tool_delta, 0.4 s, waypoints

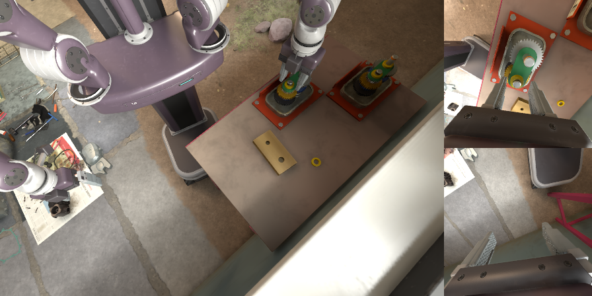R -485 591 89, 0 100 0, 91 0 42, 94. L 167 505 388, 0 100 -1, 77 -1 -64, 45. Base. Camera 1453, -8 94 34, 100 8 0

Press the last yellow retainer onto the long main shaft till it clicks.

R500500500 L465560495500500498500 B500500500
